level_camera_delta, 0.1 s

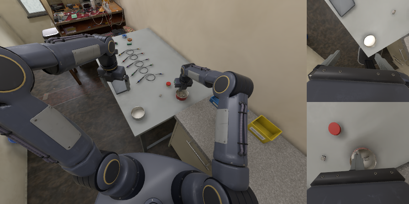R 194 678 587, -2 98 20, 100 0 8, 0. L -186 472 430, 0 100 0, 98 0 -20, 110. Camera 710, 0 82 58, 100 0 0

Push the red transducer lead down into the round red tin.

R505518498496516500501 L500500500
